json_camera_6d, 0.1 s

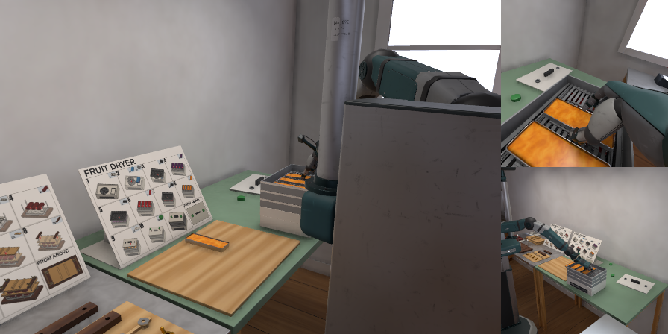R 203 33 1373, -45 79 42, 42 -23 88, 26, tips 15 18 124, 15 73 125, 6 45 63. Base. Camera 548, 2 -97 -26
{"arm": {"position": [0.203, 0.033, 1.373], "rotation": [-0.788, -0.573, 0.227, 0.418, -0.227, 0.879], "gripper": 0.026, "thumb": [0.015, 0.018, 0.124], "index": [0.015, 0.073, 0.125], "middle": [0.006, 0.045, 0.063]}, "base": [0.000, 0.000, 0.000]}

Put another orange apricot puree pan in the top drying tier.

{"arm": {"position": [0.204, 0.034, 1.373], "rotation": [-0.787, -0.573, 0.227, 0.418, -0.227, 0.879], "gripper": 0.011, "thumb": [0.016, 0.037, 0.121], "index": [0.017, 0.055, 0.121], "middle": [0.006, 0.045, 0.063]}, "base": [0.000, 0.000, 0.000]}
